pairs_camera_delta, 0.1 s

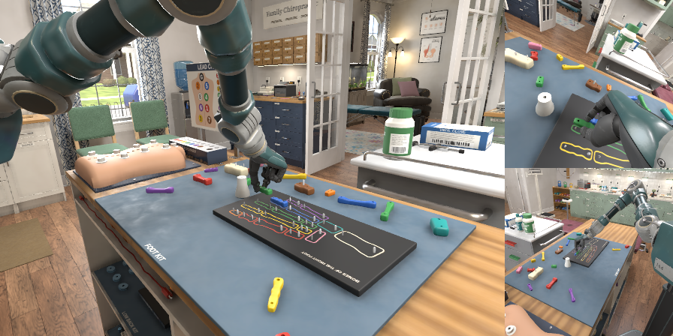R 24 47 805, -13 87 48, 80 -20 57, 2, tips 15 34 125, 16 57 126, 7 45 64, -10 43 56, -22 41 51. Base. Camera 362, -4 -95 -30

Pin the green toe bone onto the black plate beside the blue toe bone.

position x=+5 y=+16 z=-1 rotation rx=+0.0 ry=-1.6 rz=-0.1 grip=-2 thumb thumb_x=+1 thumb_y=+13 thumb_z=-4 index index_x=+2 index_y=-13 index_z=-4 middle middle_x=+0 middle_y=+0 middle_z=-1 ring ring_x=+0 ring_y=+0 ring_z=+0 little little_x=+0 little_y=+0 little_z=+0 | base forward=+0 left=+0 turn_left=+0.0
